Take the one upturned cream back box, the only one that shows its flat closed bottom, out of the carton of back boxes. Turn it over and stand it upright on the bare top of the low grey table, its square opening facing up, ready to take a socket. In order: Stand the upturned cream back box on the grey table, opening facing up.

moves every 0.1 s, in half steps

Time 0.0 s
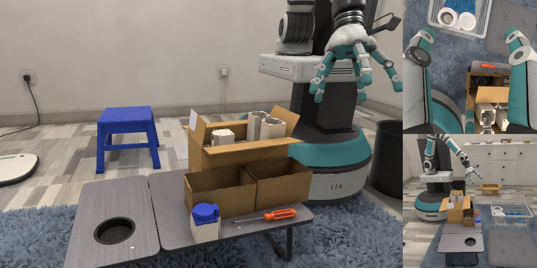C521 R583531404498590456413520544158t500410647i585472647m553573647r447573647l415472647e588411503

R499504498
R498502497t500508503i496502502m498497502r503497502l504502502
Rt500537510i482508507m488484507r512485507l518508507
Rt500568507i461516510m475467510r526467510l538517510
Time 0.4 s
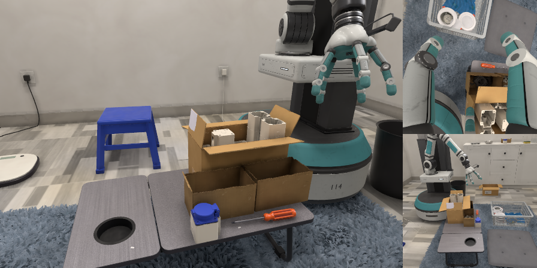C521 R583531404498590456413519544148t500423652i580475649m550568649r451569649l420475649e588411503

Rt500589489i451519507m468457507r533459507l548521507
Rt500576476i455517502m471461502r530462502l544519502
Rt500543479i473510499m483476499r518477499l527511499
Ri492504499m495493499r505493499l508504499
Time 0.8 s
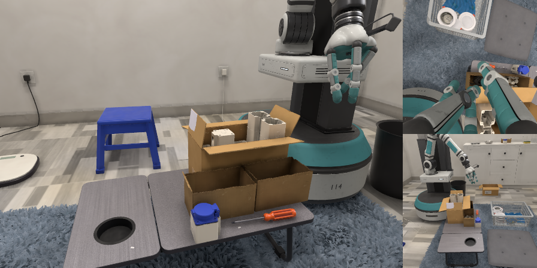C521 R583531404498590456413519544035t500519635i528495656m516523656r485525656l471497656e588411503

Rt500505496i498501499m499498499r501498499l503501499
Rt500496503i491502491m495493491r505492491l510501491
Rt500491506i493499474m497495475r502494474l508498474
Rt500481511i500496458m501501458r497499458l501494458
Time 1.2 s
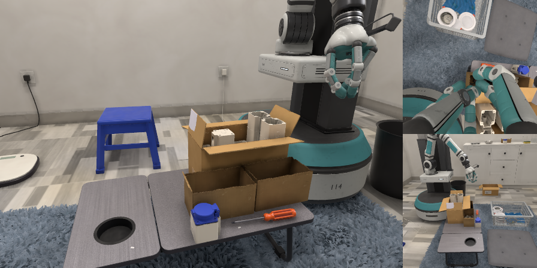C521 R583531404498590456413519544022t500518635i517497638m512515640r488515640l484498638e588411503

Rt500482511i505495466m503504465r495505465l495494466
Rt500486509i508496482m502506477r497506477l492496479
Rt500494503r499504492l494498493
Ri504499497m502503497r499502497
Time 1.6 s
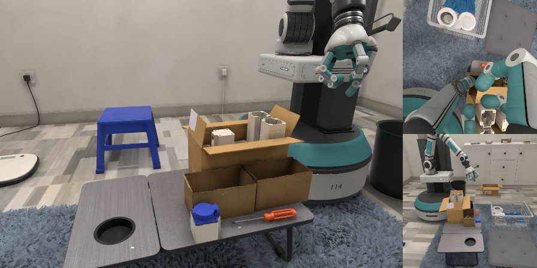C521 R583531404498590456413519544019t500501646i524492612m515520609r485521610l476492610e588411503

Rt500497501i502499496m500500499r499501498l500500499
Rt500489504m497496502l505501502
Rt500489504m498497502
Rt500489503m503504505l505501502
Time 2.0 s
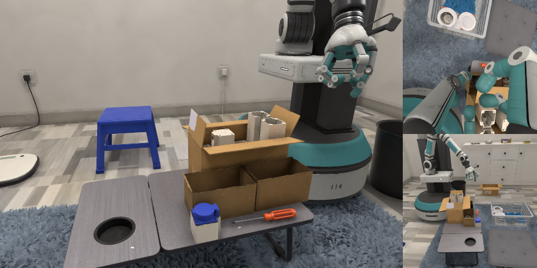C521 R583531404498590456413519544023t500491650i526491608m513518611r484521608l479493611e588411503

Rt500489503m504506506l505502501
Rt500489502m504506506l505502501
Rt500489502m502503505l505502501
Rt500489501m502502504l503501502
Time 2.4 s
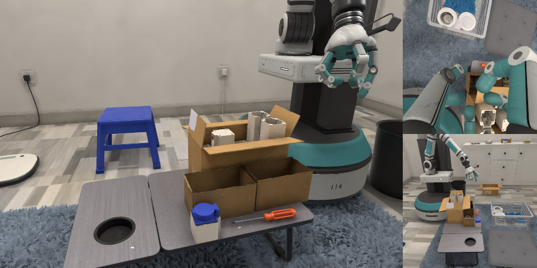C521 R583531404498590456413519544036t500479652i526491608m517524618r484522608l484495613e588411503

Rt500489501m501502504l502500503
Rt500489501m501502504l500500504
Rt500489500m501502504l500500504
Rt500489500m502502504l499500504
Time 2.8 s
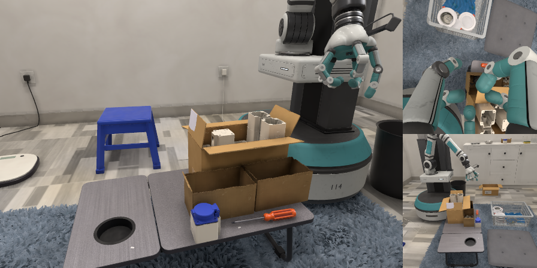C521 R583531404498590456413519544049t500463653i526491608m519527623r484522608l485495618e588411503

Rt500489499m502502504l499500504
Rt500490499m502502504l499500504
Rt500495499m502502504l499500504
Rt500500498m502502504l499499504
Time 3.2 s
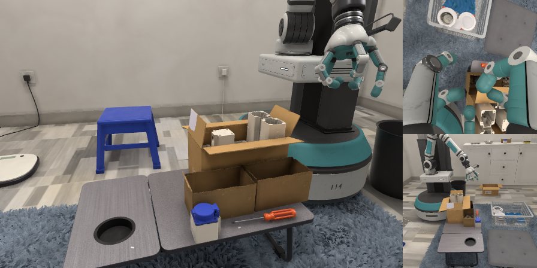C521 R583531404498590456413519544058t500453652i526491608m522529628r484522608l484495623e588411503

R495506496t500503498m502502503l498499504
Rt500504498m501503503l498499504
R498504497t500505498m501503503l498500504
Rt500505498m502503503l498500504
Rt500505498m502502503l498499504
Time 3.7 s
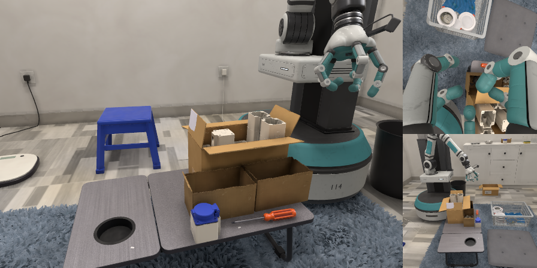C521 R583531404498590456413519544056t500459649i526491608m523533633r484522608l481494629e588411503

R496502500t500505497m502502503l498499504
R487502505502500499500t500505497m502502503l498499504
R472506512504500500500t500504497m502502503l498499504
R449512523513498502500m502503503l497499504
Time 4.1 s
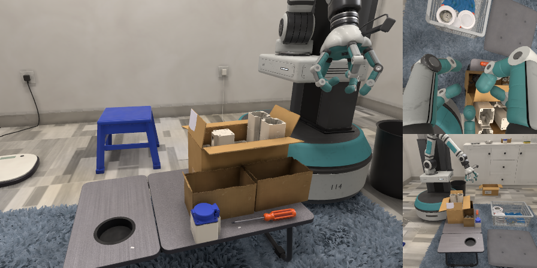C521 R581531405498590457413519545055t500465646i526491608m526535636r484522608l479493633e587411503

R427518533524496505500m502503503l497499504
R410524540534494506500m502503503l497499504
R399526545541492506500m502503503l497499503
R395526547543492507500m502503502l497499503
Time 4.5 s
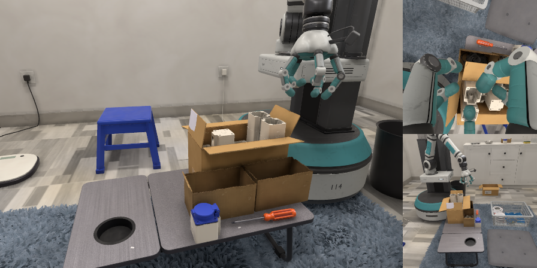C521 R564535414496597475410508544057t500467644i526491608m529539640r484522608l475492638e582413499

R395528547543492507500t500500501m502504502l497499503
R394528545545492506500t500499501m502504502l497499503
R394530545545492506500t500498501m502503502l496499503
R394532545544492504500t500497501m503503502l496499503
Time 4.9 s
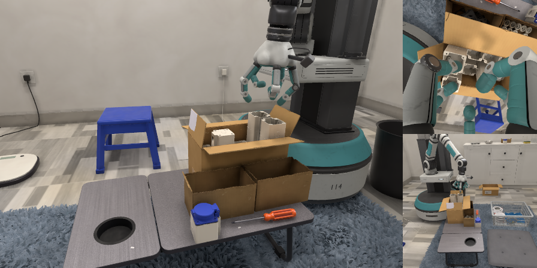C521 R538542427493599511408489537061t500465645i526491608m531544643r484522608l471490642e572419488

R399534545541492504500t500498501m503503502l496499503
R410538540529496502500m503503502l497499503
R426540531515498503500m502503502l497499502
R454538517m502504502
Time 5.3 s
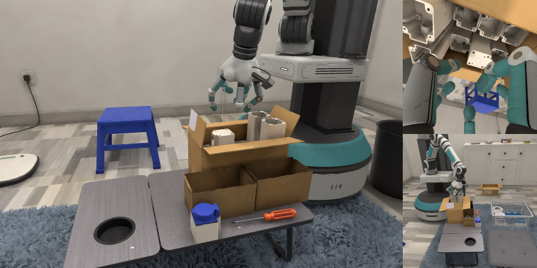C521 R519549438491594532406481530066t500463646i526491608m535548646r484522608l466489646e561428480

R482532506m502503501
R495518499
hold
hold
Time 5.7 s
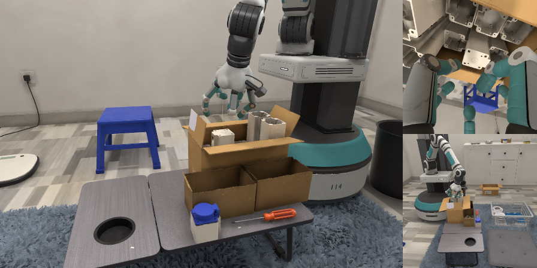C521 R516553439490594533407480530068t500463646i526491608m537551647r484522608l465489646e559430479

R501506497
R500516500
R500530504
R501552506500498500500
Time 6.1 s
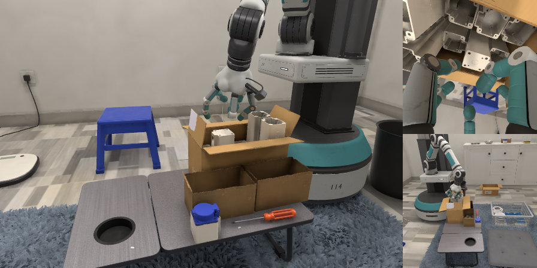C521 R517555439490594533407480530068t500463646i526491608m537551647r484522608l465489646e559431478

R501570506
R502572503
R500560500
R499544498
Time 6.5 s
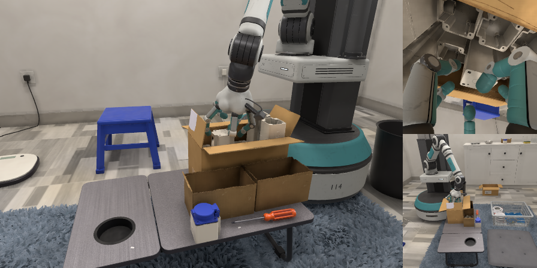C521 R517570441490594533406480529068t500463646i526491608m537551647r484522608l465489646e556437472

R498530497
R498516497
hold
R499504498
hold
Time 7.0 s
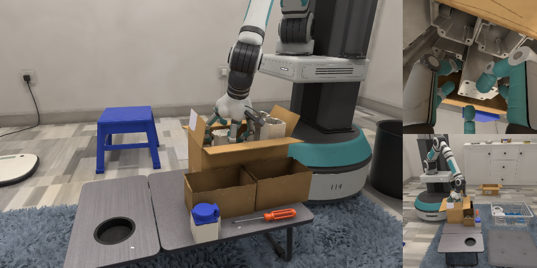C521 R517573441490594533406480529068t500463646i526491608m537551647r484522608l465489646e555439471

Rt500509500m494491500l505502501
Rm496495502
Rt500508500m497496502l505502501
Rm497496502l507502499
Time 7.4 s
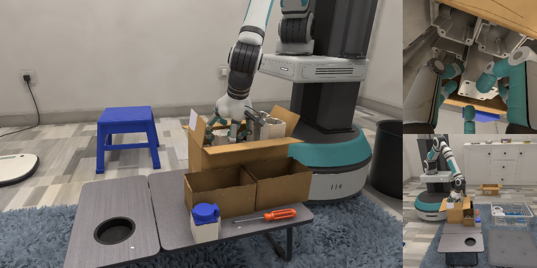C521 R517573441490594532406480529058t500473646i526491608m533546648r484522608l470491647e555439471

Rm496494501
Rm495494501
Rm495493500
Rm495493500
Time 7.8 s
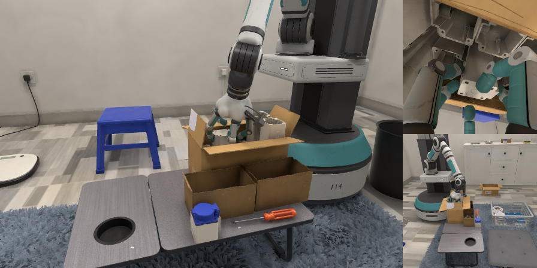C521 R517573441490594532406480529053t500473647i526491608m529540649r484522608l475491646e555439471

Rt500501500m495492499
Rt500502500l501501500
Rt500503500
Rt500504499l501503500
Rt500505498l502503500
R499502498
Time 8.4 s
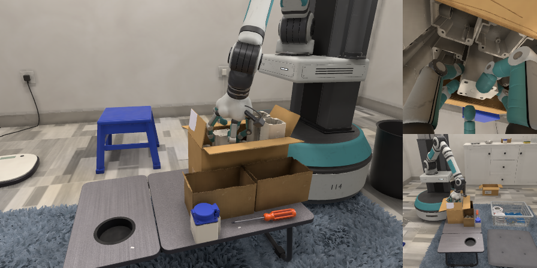C521 R517573441490594532406480529052t500473647i526491608m528539649r484522608l474492647e555439471

R499490498
R498474497
R498444497
R499418498
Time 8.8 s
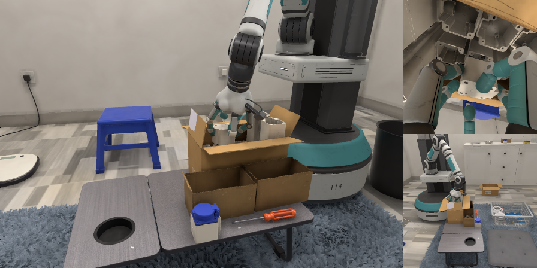C521 R517566441490594532406480529052t500474647i526491608m528539649r484522608l475492647e557435474

R497396499491498501500
R497384499479498503500
R492384498465498504500
R482398497456496504500
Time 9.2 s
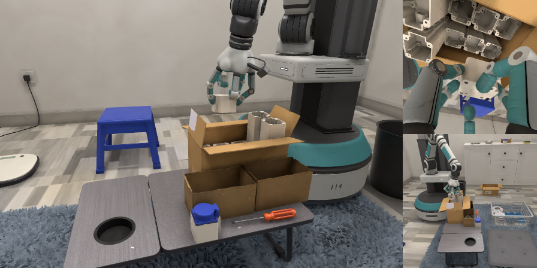C521 R517541440487598516406483530052t500474647i526491608m528539649r484522608l475492647e565419492

R447434489453494506500
R413472477453492506500
R394504473458492503500
R392522473463492503500
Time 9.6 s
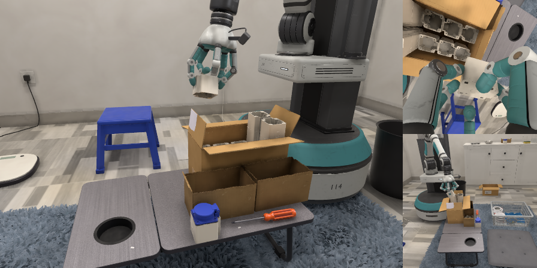C521 R500532436484597481405490530052t500474647i526491608m528539649r484522608l475492647e565415503

R392532473464490502500
R392534473468490500500
R391538471472490495500
R388546470474488492500
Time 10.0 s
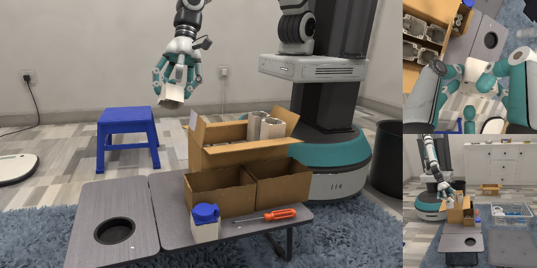C521 R477539430487590458403498525052t500474647i526491608m528539649r484522608l475492647e548423499

R392558470478488485500
R406570474480490482500
R421580476483490478500
R439590482486492476500
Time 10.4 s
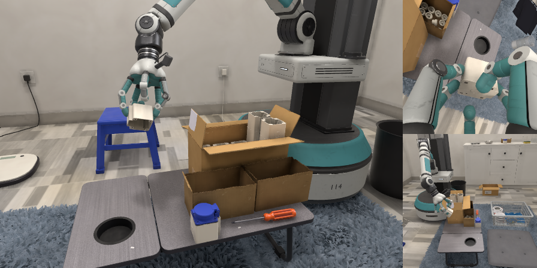C521 R457552424502583444402514516052t500474647i526491608m528539649r484522608l475492647e526444495

R453600486487494473500
R469606490487496473500
R481612495489496474500
R490610494492498479500
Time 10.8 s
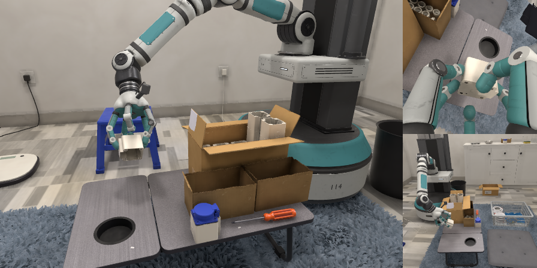C521 R450574422521575438407534510052t500474647i526491608m528539649r484522608l475492647e512473493

R494606497495500487500
R496586498496500493500
R496560498
R496534498
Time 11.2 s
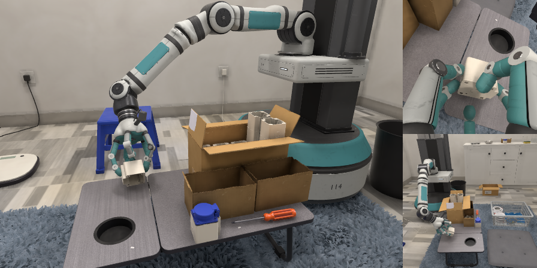C521 R450592422526572436409541509052t500474647i526491608m528539649r484522608l475492647e508492493

R496516498
hold
hold
R496514498
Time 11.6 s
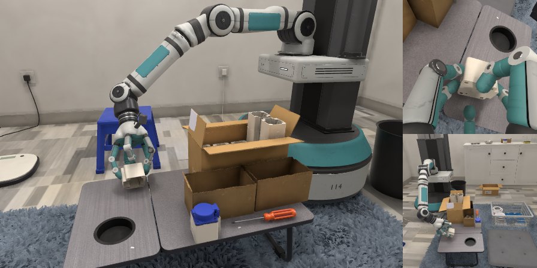C521 R450594422526572435409541509052t500474647i526491608m528539649r484522608l475492647e508493493

R497522499
R497526502
R491522505
R491520508
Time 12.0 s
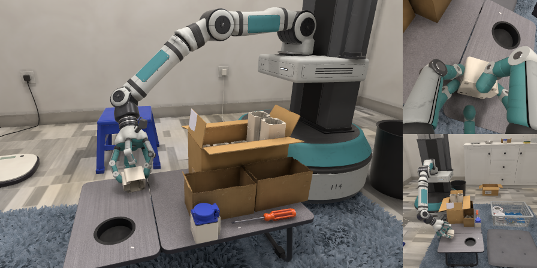C521 R450597423526572435409541509052t500474647i526491608m528539649r484522608l475492647e508496494

R492520509
R492518509
R492516507
R495512503
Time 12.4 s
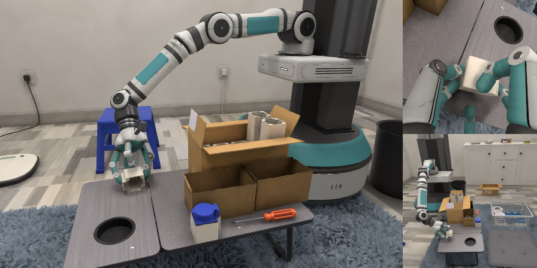C521 R449600425526572435409541509051t500475647i526491608m529539649r484522608l475492648e508499495

hold
Rt500498500l500500498
Rt500497500l498499499
Rt500491500m507509500l495499499
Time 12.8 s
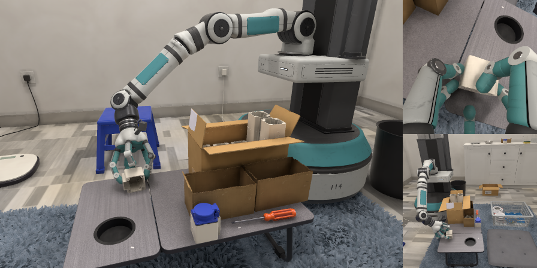C521 R449600426526572435409541509052t500472647i526491608m528537649r484522608l473490647e508499495

Rt500493498m507510501l495500499
Rt500492499l493500500
Rt500495500m505508499l494498501
Rt500498501m502504498
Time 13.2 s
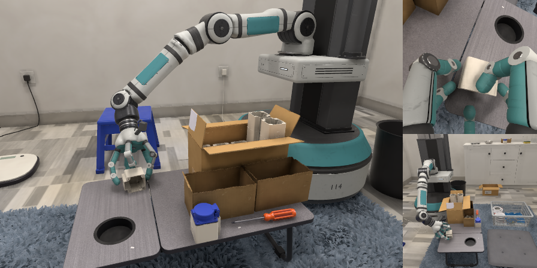C521 R449600426526572436409541509068t500463646i526491608m536549650r484522608l466490647e508499495

Rm502504498
R495506499m502503498
hold
Rm501502499
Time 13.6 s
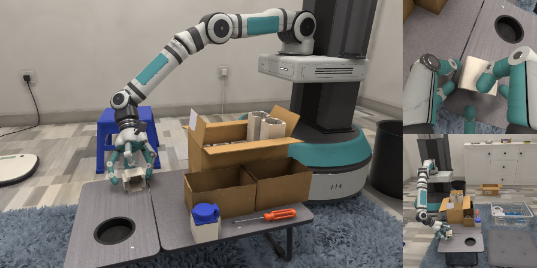C521 R449600426526572436409541509070t500463646i526491608m538552647r484522608l465489647e508499495

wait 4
R496506498
hold
hold
R496506498506500503500
R497502495516500507500
R499498491529500513500
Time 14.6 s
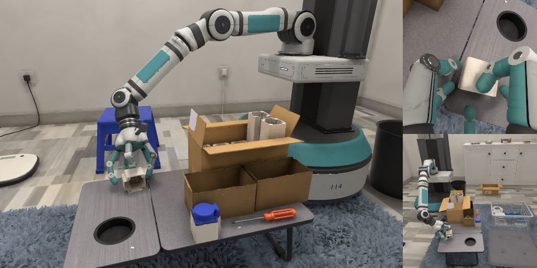C521 R449600425524576440408538511070t500463646i526491608m538553647r484522608l465489647e508496494

R500496488539502519500
R503494485549502525500
R504496484554500529500
R505498481555500528500
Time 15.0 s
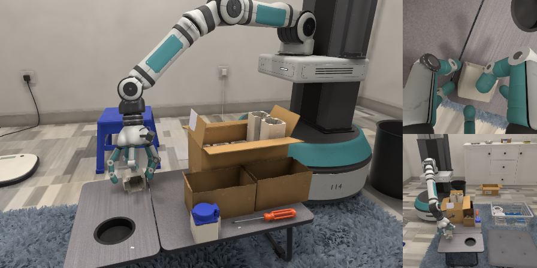C521 R450599424505596474403511522070t500463646i526491608m538553647r484522608l465489647e514484483

R504502479554500526500
R501504478552500525500
R500506479549502525500
R497508483540502521500
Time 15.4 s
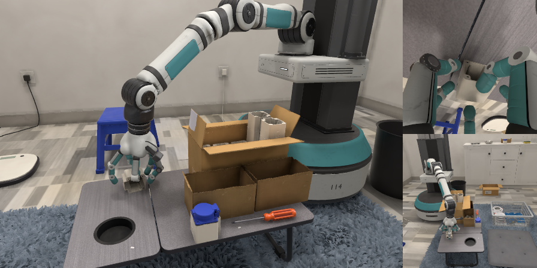C521 R450598421487599511404485522070t500463646i526491608m538553647r484522608l465489647e523489471

R496510486527500514500
R494508490516500507500
hold
hold
